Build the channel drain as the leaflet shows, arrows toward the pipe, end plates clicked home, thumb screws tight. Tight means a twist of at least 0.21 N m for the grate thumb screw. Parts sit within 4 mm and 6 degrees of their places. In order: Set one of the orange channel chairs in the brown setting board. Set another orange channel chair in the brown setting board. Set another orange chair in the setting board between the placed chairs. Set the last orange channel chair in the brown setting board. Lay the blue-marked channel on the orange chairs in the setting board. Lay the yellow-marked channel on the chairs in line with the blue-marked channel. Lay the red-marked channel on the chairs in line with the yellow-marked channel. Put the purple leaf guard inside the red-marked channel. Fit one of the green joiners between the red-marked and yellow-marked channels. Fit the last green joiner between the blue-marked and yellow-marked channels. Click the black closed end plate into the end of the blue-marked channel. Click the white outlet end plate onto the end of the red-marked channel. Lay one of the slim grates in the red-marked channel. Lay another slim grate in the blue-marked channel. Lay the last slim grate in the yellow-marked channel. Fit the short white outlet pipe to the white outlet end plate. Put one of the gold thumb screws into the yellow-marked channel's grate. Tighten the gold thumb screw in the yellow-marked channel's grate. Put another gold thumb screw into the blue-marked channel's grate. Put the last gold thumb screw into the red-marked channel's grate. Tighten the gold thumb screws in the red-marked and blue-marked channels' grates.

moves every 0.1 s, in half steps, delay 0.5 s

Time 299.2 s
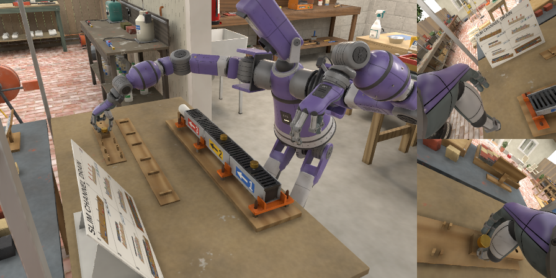C529 R378674591500600500401500488027t515526624i523567626m507568625r490541566e465610632 L564606447500600500580500560071t515496625i524410625m506410626r490460566e646597475

Rt502518495i499493497m499495497r500500497
Rt502519494i498492497m499493497
R500486500t502518495r500500497
R500464500i498491497r500500497
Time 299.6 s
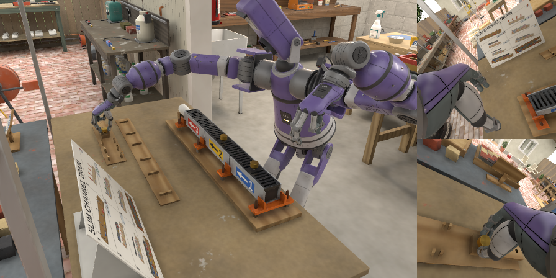C529 R378674591500600500401500488022t515525625i524563626m507564626r490541566e465610632 L564606447500600500580500560071t515496625i524410625m506410626r490460566e646597475

R510444493500490502500
R527436486502470502500r500500497
R554438472502450500500e521484549
R583442457500432498500r500501497
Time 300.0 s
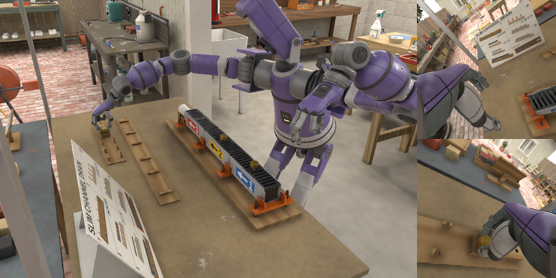C529 R378674591500600500401500488019t515529624i524563625m506564625r490541563e465609632 L564606447500600500580500560071t515496625i524410625m506410626r490460566e646597475

R601446445498424498500
R609452443500424498500
R610450441500430498500r499501498
R612452441500436498500
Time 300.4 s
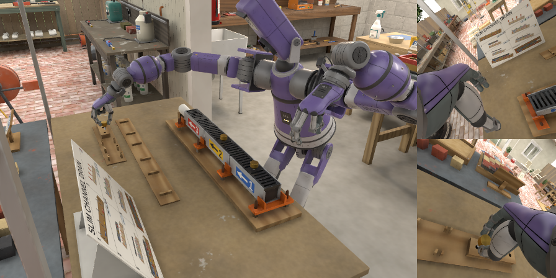C529 R382663589499600501403499474019t515529624i523563625m506564625r490541560e468606639 L564606447500600500580500560071t515496625i524410625m506410626r490460566e646597475

R605456445500448498500
R587462454500464498500
R562472466500478498500
R529486484498490498500
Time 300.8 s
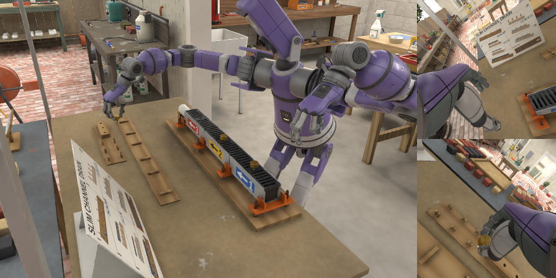C529 R403651578499600500430500428019t515529624i523563625m506564625r490542557e472607648 L564606447500600500580500560071t515496625i524410625m506410626r490460566e646597475

hold
R500500500500500498500
hold
R500500498
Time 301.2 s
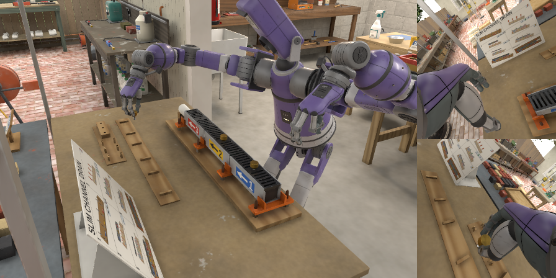C529 R424642567499600500458500409019t515529624i523563625m506564625r489542556e473606650 L564606447500600500580500560071t515496625i524410625m506410626r490460566e646597475

B497501495
B489503482
B477506464
B468509449
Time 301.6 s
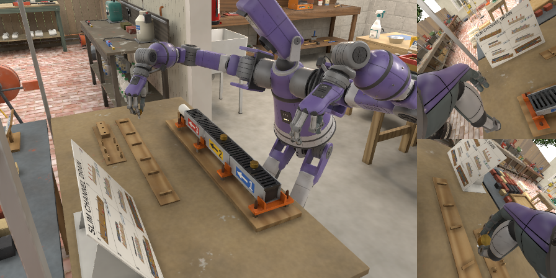C529 R426641566500600500460500408019t515529624i523563625m506564625r489542556e473606650 L564606447500600500580500560071t515496625i524410625m506410626r490460566e646597475

B463512441
Rt501516495r500501500 B462512441
B466511446
B476507461
